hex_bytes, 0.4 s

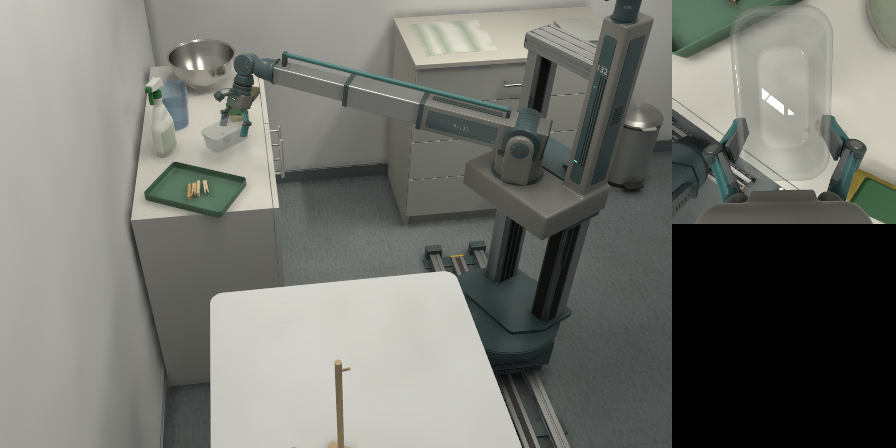R -350 1308 2084, -25 93 -28, -74 0 67, 89. Base. Camera 1388, 0 64 77, 100 0 0

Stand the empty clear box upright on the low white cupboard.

766808960800800800208800800800
